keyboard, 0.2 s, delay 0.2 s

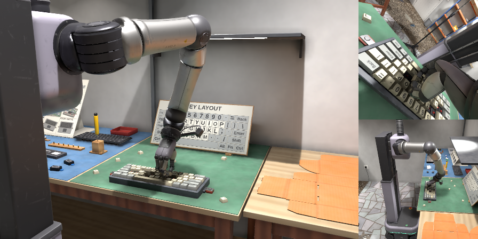R -39 391 921, 0 100 0, -40 0 -92, 6, tips 15 25 91, 15 50 92, 6 37 55, -8 35 49. Base. Camera 421, 0 22 97, 100 1 0

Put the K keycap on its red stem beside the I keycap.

> x1 thumb 0 -3 1 index -1 3 2
